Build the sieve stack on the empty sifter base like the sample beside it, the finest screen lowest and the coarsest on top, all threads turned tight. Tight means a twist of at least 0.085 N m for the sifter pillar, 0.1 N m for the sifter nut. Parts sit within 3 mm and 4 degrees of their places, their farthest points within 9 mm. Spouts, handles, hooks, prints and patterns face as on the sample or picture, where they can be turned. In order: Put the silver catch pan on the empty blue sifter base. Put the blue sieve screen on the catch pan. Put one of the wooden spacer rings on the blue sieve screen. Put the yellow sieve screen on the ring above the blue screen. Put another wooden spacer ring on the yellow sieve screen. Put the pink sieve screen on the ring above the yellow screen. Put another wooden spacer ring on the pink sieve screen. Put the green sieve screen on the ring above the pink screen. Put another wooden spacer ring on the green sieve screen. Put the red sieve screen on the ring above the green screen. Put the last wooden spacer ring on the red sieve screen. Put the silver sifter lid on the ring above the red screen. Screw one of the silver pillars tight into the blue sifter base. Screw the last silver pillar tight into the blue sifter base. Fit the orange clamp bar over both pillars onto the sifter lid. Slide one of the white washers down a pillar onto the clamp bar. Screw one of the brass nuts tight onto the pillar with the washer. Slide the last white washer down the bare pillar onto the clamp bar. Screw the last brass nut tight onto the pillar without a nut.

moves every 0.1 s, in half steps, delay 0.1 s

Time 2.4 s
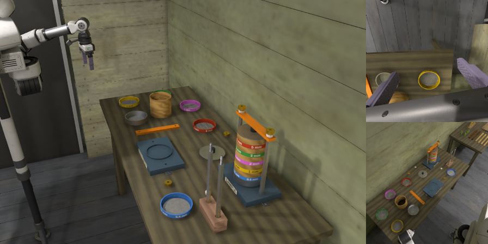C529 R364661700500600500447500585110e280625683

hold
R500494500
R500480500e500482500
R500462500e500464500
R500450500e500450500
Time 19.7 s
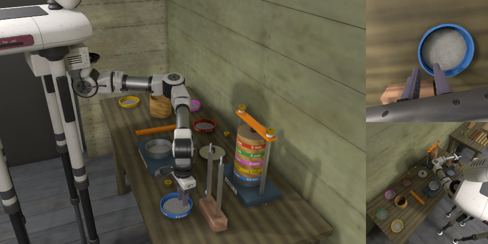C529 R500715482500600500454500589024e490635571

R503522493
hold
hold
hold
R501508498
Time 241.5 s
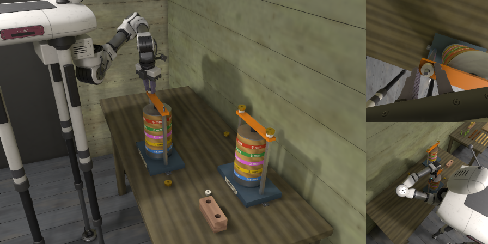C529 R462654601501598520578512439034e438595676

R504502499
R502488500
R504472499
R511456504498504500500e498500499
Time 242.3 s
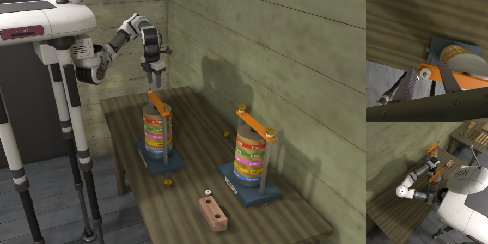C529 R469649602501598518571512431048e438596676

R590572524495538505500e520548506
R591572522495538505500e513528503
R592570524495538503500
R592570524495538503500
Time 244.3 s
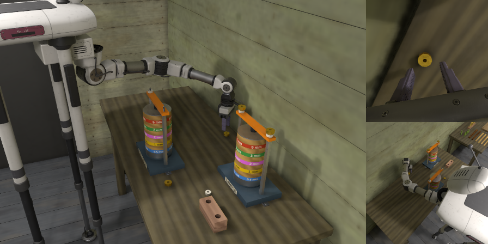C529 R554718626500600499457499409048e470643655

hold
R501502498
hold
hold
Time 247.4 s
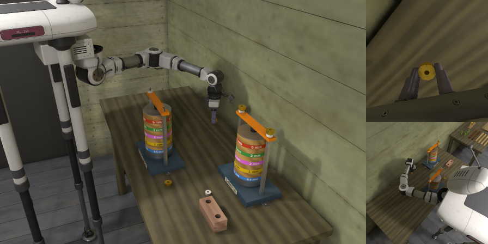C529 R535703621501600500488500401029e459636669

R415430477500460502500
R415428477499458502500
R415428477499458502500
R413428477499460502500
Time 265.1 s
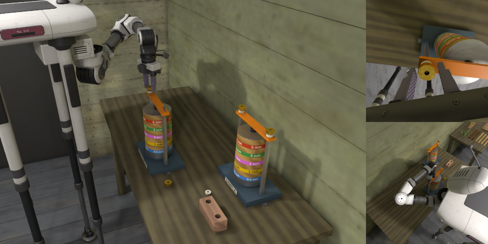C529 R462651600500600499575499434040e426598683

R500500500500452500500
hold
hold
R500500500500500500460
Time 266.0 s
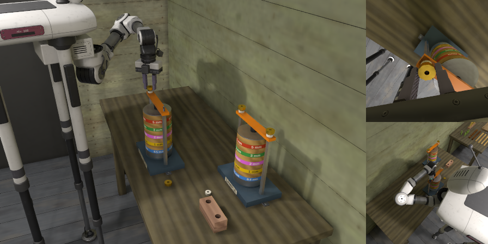C529 R462651600500600499595499469029e426598683

R500500500500524500500
R500500500500566500500
R500500500500600500500e541566507
R500500500502612500500
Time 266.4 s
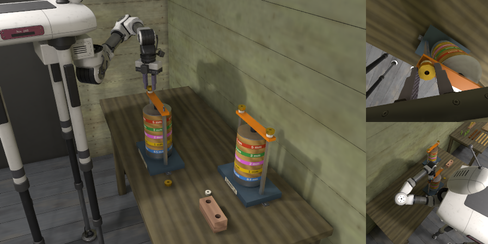C529 R462651600500600499587499452029e427601683

R500500500502614500500e525536500
R500500500502614500500e504502499
R500500500500614500500e500500500
R500500500500614500500e500500500
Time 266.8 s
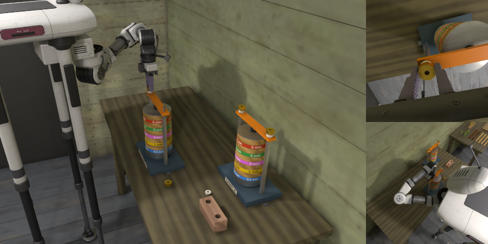C529 R462651600500600499528499404029e433609684

R500500500500614500500e498494499
R500500500501614498500e502502500
R500500500501614498500e502502500
R502500500500614500500e498494499
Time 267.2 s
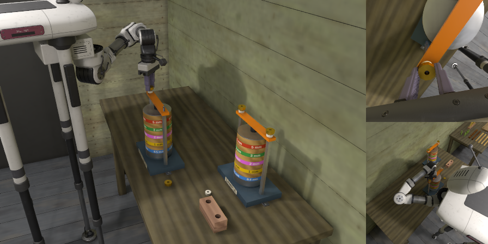C529 R462651600500600499451499413029e433609684

R502500500500612500500e501500498
R500500500502614500500e502502501
R500500500502614500500e500494500
R500500500500614498500e500500498
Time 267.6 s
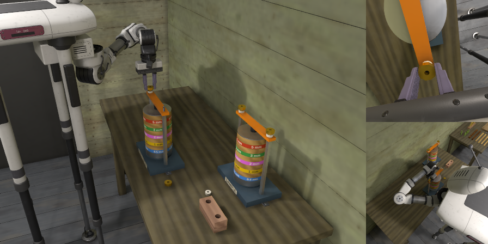C529 R462651600500600499404499473029e433610684

R500500498500614498500e500502500
R500500498500614498500e498496499
R500500500501614498500e502502500
R500500500501614498500e502502500
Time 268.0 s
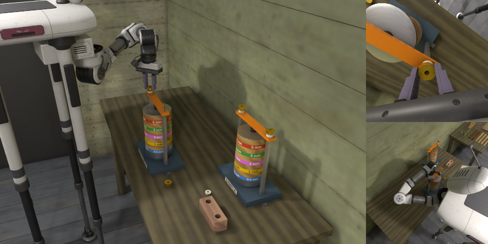C529 R462651600499600499413500549029e433609684

R500500500500614498500e496496499
R500500500500614500500e500500500
R500500498500614500500e502502500
R500500500500614500500e498498500
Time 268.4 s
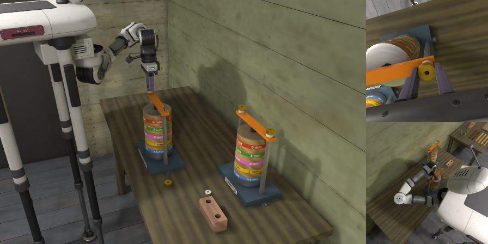C529 R462652600500600499473501596029e433609684

R500500500500614500500e500500500
R500500500500614498500e500504500
R500500500500614498500e512524499
R500500500500612498500
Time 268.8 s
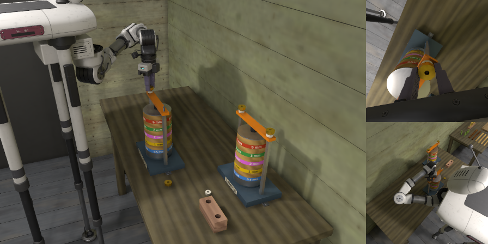C529 R462652600500600499550501587029e433610684

R500500500500590500500
R500500500500548500500
hold
hold
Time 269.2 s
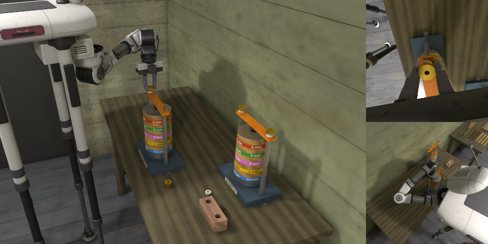C529 R462652600500600499590501544029e438618683

R500500500500500500511
hold
hold
hold
hold
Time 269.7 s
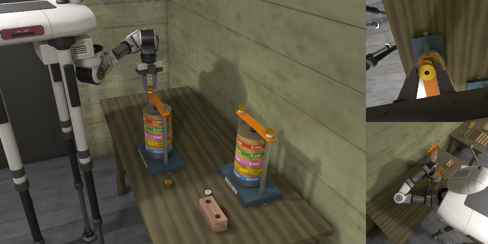C529 R462652600500600499590501543039e438618683

hold
R500500500500492500500
R500500500500456500500
R500500500500416500500e468444503
R500500500500392500500
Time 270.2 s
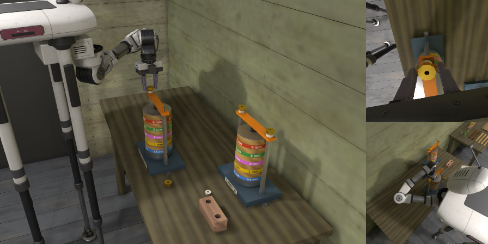C529 R462652600500600499585501553040e437616684

R500500500500388500500
R500500500500388500500
R500500500500388500500
R500498500498386500500e476464495
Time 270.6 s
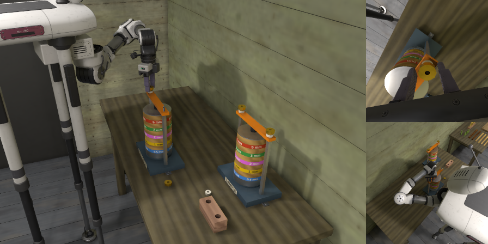C529 R462652600500600500526500597040e429603683

R498498500498386500500e494498501
R500500500498386500500e496500501
R500502500500388500500e496494499
R500500500500388500500e500498500
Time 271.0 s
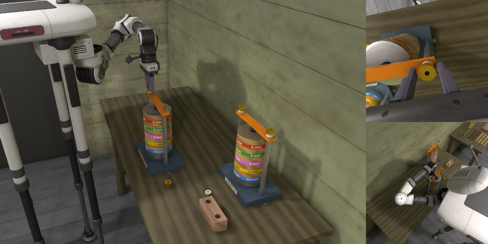C529 R462652600500600499450501586040e426598683

R500500500500388500500e507510503
R502500500498386500500e502506501
R500500500500386500500e500500500
R500500500500386500500e498496499
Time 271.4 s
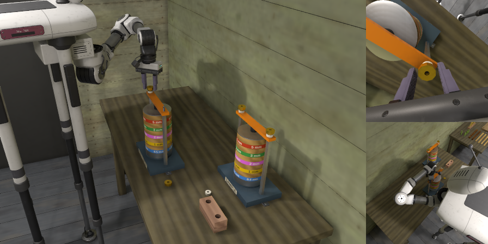C529 R462652600500600499403500526040e426599683

R500500500500386500500e498496499
R500500500498386500500e498500500
R500500500500388500500e504504501
R500500500500388500500e507510503
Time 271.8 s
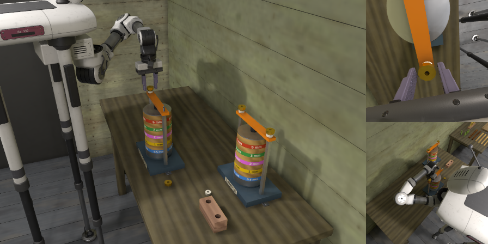C529 R462652600500600499414500449040e426598683

R500500500500386500500e500498498
R500500500500386500500e496496501
R500500500500386500500e499500502
R500500500498388500500e499504502
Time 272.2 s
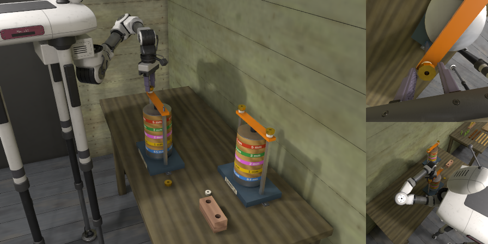C529 R462652600500600500475500403040e426598683

R500500500500388500500e500500500
R500500500500386500500e500496498
R500500500500386500500e498496499
R500500500500386500500e498496500
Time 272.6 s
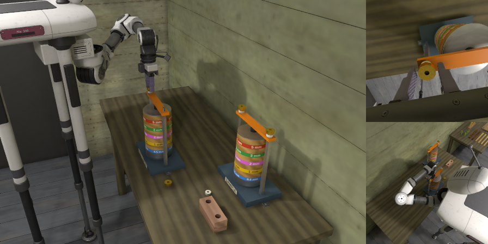C529 R462652600500600500550500413040e426598683

R500500500500394500500e498494499
R500500500500430500500
hold
hold
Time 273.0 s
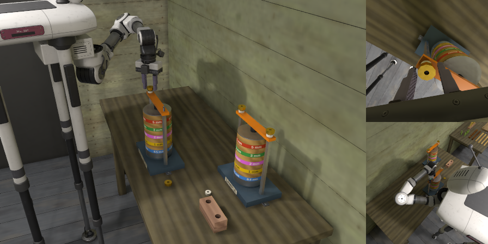C529 R462652600500600500594500465040e425597682

R500500500500500500460
hold
hold
hold
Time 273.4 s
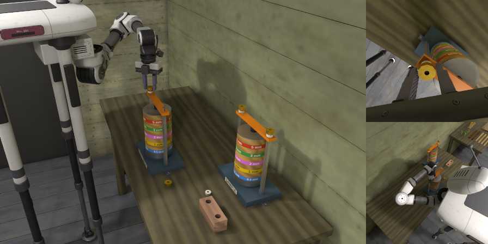C529 R462652600500600500594500467029e425596682

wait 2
R500500500500508500500
R500500500500544500500e520534508
R500500500500584500500
R500500500500608500500
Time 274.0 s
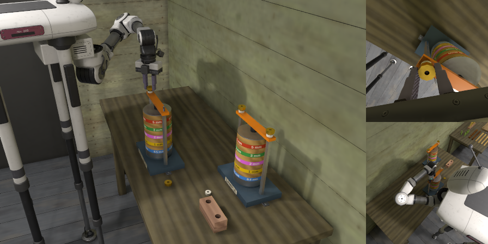C529 R462652600500600500590500457029e426598683

R500500500500612500500
R500500500500612500500e521536501
R500500500500612500500e502504500
R500500500500612500500e500502500
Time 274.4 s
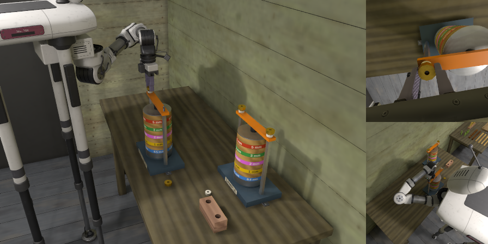C529 R462652600500600499536499407029e433610684

R500500500500614500500e501502498
R500500500500614500500e498496499
R500500500500614500500e500500500
R500500500502612500500e502498500
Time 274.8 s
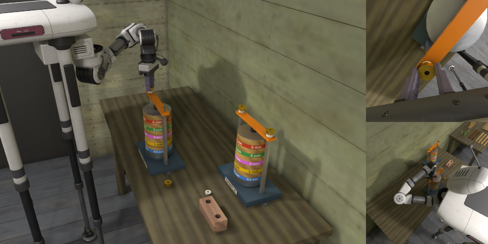C529 R462652600500600499459499409029e433609684

R500500500502612500500e498490499
R500500500501614498500e500500500
R500500500500614498500e500504500
R500500500500614500500e498494499
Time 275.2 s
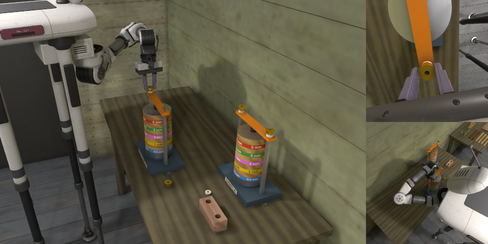C529 R462652600500600499407500464029e433609684

R500500500502612500500e502498500
R500500500501612498500e502502500
R500500500500614500500e498496500
R500500500500614500500e500500500
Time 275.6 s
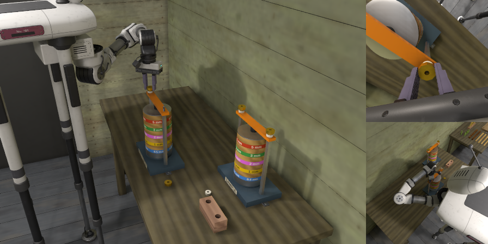C529 R462652600500600499408500540029e433610684

R500500498500612498500e502504500
R500500500500612498500e501504498
R500500500500614498500e500500498
R500500500500614498500e498502500
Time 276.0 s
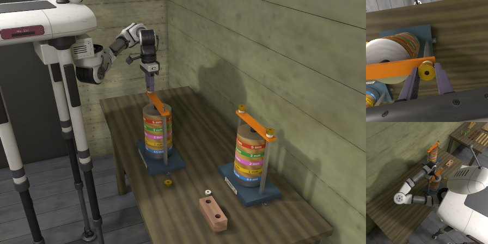C529 R462652600500600499463500593029e433610684

R500500500500614500500e500500500
R500500500500612500500e504506499
R500500500500612498500
R500500500500612498500
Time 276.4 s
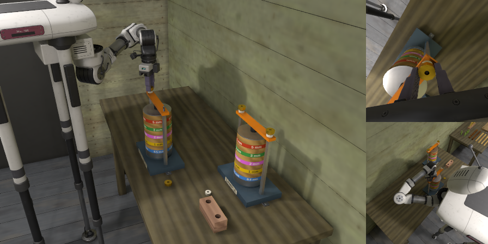C529 R462652600500600499540501592029e433610684

R500500500500606498500e534562494
R500500500500570500500
hold
hold
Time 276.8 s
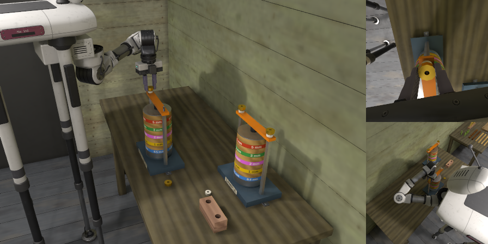C529 R462652600500600499589501546029e439621683

R500500500500500500500
hold
R500500500500500500511
hold
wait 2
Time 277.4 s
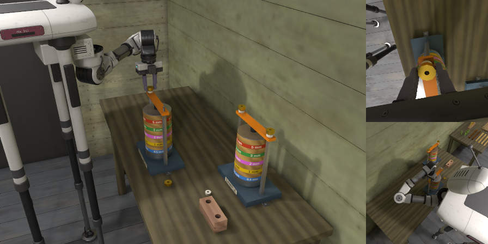C529 R462652600500600499590501545039e439621683

hold
hold
R500500500500476500500
R500500500500436500500
R500500500500402500500
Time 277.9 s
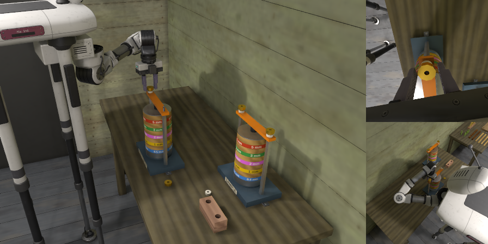C529 R462652600500600499584501554040e439620683

R498500500500388500500e460432505
R500500500500386500500
R500498500500388500500
R500500500498388500500e455432494
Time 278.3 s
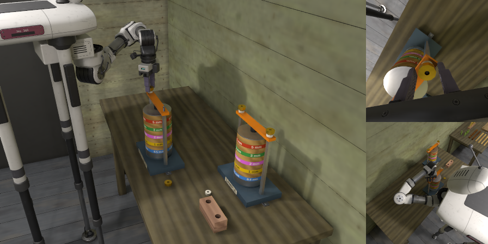C529 R462652600500600500524500597040e432608684

R500500500498386500500e470456495
R500500500498386500500e487486499
R500500498500388500500e500494498
R500500500500388500500e500498500
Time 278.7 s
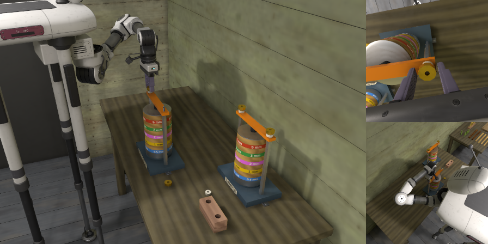C529 R462652600500600499448501586040e426599683

R500500500500386500500e500500500
R500500500498386500500e498502500
R502500500498386500500e502504500
R500500500500388500500e505508503
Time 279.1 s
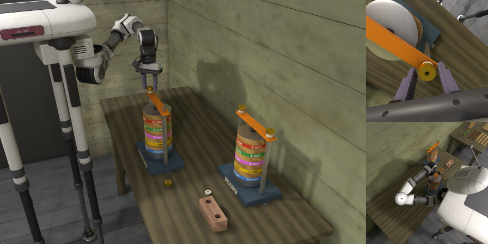C529 R462652600500600499403500524040e426598683

R500500500500388500500e498498500
R500500500500386500500e498494499
R500500500500386500500e502500500
R500500500500386500500e505508503
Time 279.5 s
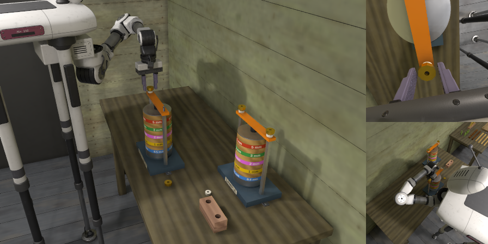C529 R462652600500600500415500448040e426598683

R500500500498388500500e498500500
R500500500498388500500e496498501
R500500500500386500500e498498500
R500500500500386500500e500500500
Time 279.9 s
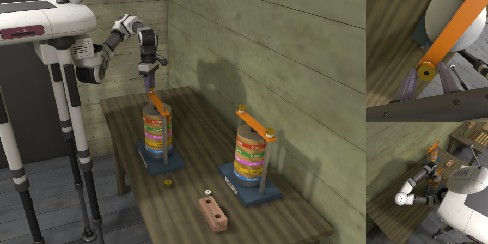C529 R462652600500600499476499403040e426598683

R500500500500386500500e502502500
R500500500500410500500e500496498
R500500500500452500500
hold
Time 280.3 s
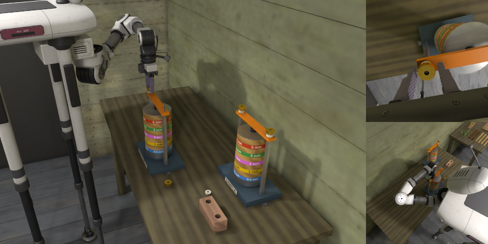C529 R462652600500600500543499410040e426598683

hold
R500500500500500500460
hold
hold
hold
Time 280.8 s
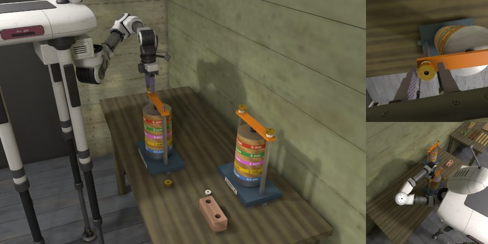C529 R462652600500600499545499411035e426598683

hold
hold
R500500500500524500500
R500500500500564500500
R500500500500596500500
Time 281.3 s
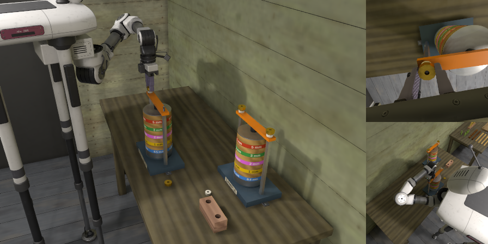C529 R462652600500600499540499409029e426598683

R500500500500608500500
R500500500500610500500e525542502
R500500500500610500500e510516500
R500500500500610500500e502504500
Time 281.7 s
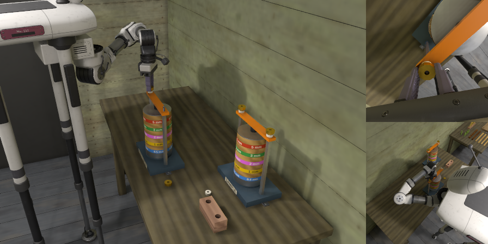C529 R462652600500600499472499404029e432609684

R500500500500610500500e500498498
R500500500502610500500e506504499
R500500500501610498500e502502500
R500500500500610498500e495492497
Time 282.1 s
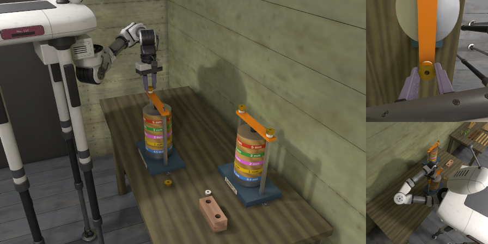C529 R462652600500600499413499450029e433610684

R500500500500610500500e500500500
R500500500501610498500e500500500
R500500500500610498500e500504500
R500500500500610498500e500504500
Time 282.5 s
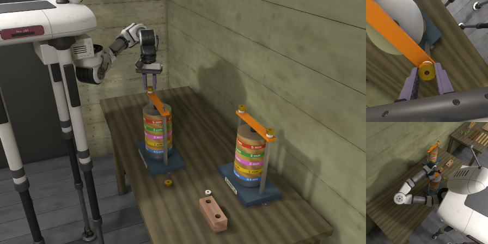C529 R462652600500600499403500524029e433610684

R500500498500610500500e502500500
R500500500500612500500e500496498
R500500500500612498500e500500498
R500500500500596498500e502506500
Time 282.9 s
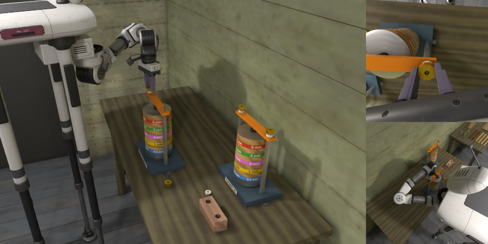C529 R462652600500600499446500584029e433610684

R500500500500570498500e496498501
R500500500500550500500e496492499
R500500500500542500500
R500500500500534500500
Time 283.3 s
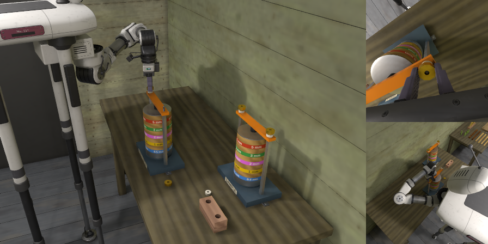C529 R462652600500600499496501600029e432609684

hold
hold
hold
R500500500500504500516
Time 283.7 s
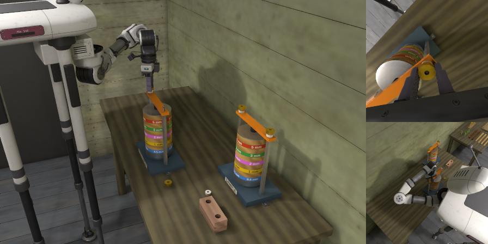C529 R462652600500600499510501599030e433611684

hold
hold
hold
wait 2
R500496500
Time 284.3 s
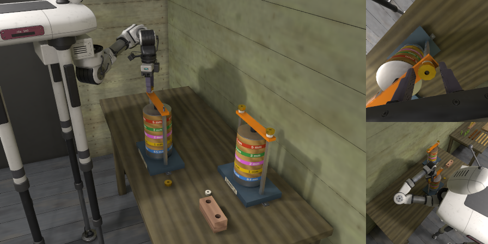C529 R462652600500600499511501599046e434611684

R498486500
R498474500
R500462500
R502462500
